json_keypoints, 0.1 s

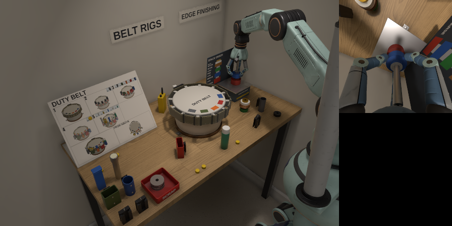R 606 -242 144, 1 0 -100, 100 5 1, 42, tips 0 -27 146, 26 15 146, -26 16 146. Camera -252 790 832, 67 -45 -59, -58 -81 -4
{"arm": {"points": [605.4, -242.8, 264.2, 575.4, -243.7, 143.9, 637.3, -240.9, 144.4], "thumb": [0.0, -26.6, 146.3], "index": [25.8, 15.2, 146.4], "middle": [-25.8, 16.1, 146.1]}}

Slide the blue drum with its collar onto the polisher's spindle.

{"arm": {"points": [605.2, -242.8, 262.9, 582.4, -243.3, 142.7, 630.2, -241.1, 143.1], "thumb": [0.0, -23.6, 145.2], "index": [20.8, 13.2, 145.4], "middle": [-20.8, 14.1, 145.1]}}
